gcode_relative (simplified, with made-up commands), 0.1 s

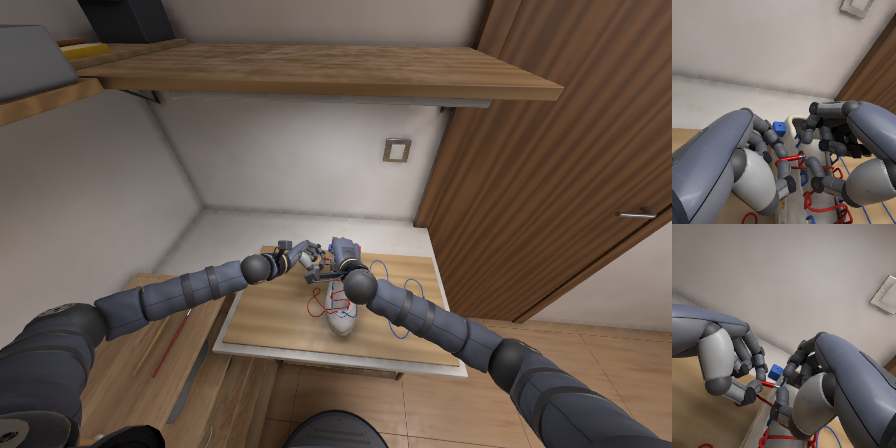R 546 51 1006, 37 29 -88, 91 6 41, 5, tips 17 32 106, 18 62 108, 6 44 74, -10 40 65, -22 40 58. L 542 72 991, 5 -81 -59, -99 -9 4, 0, tips 17 -36 106, 19 -53 107, 7 -44 67, -10 -41 59, -22 -41 53. Base. Camera 132 7 1559, 71 6 -70, 8 -100 0

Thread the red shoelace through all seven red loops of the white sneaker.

T1 G91 G1 X2.2 Y-5.1 Z-0.3 A-0.3 B0.0 C-0.2 S5.3
T2 G91 G1 X0.1 Y0.1 Z-4.3 A-0.2 B-0.2 C-0.2 S0.0
